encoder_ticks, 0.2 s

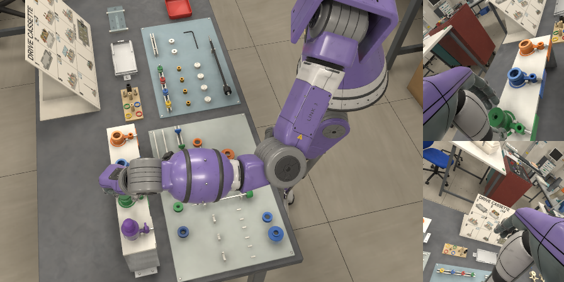R joints 120 24 -78 123 -100 102 -84, 356 3 479, 0 0 -100, 100 0 0, 96, tips 15 -12 123, 21 106 124, 4 106 125, -13 107 122. L joints 25 43 9 78 62 -74 -41, 460 441 158, 0 -1 -100, -90 43 0, 39, tips 15 -19 124, 24 -73 125, 7 -74 126, -10 -41 66. Torso joints 532. Base. Camera 191 944 1141, 6 -57 -82, -99 -11 0
3409,2326,1162,3449,911,3213,1092,96,15,-12,123,21,106,124,4,106,125,-13,107,122,2331,2537,2151,2937,2758,1204,1583,39,15,-19,124,24,-73,125,7,-74,126,-10,-41,66,532,0,0,2048

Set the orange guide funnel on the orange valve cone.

3409,2326,1162,3450,912,3213,1093,96,15,-12,123,21,106,124,4,106,125,-13,107,122,2274,2548,2181,3049,2763,1175,1648,40,15,-19,124,24,-73,125,7,-74,126,-10,-41,66,532,0,0,2048
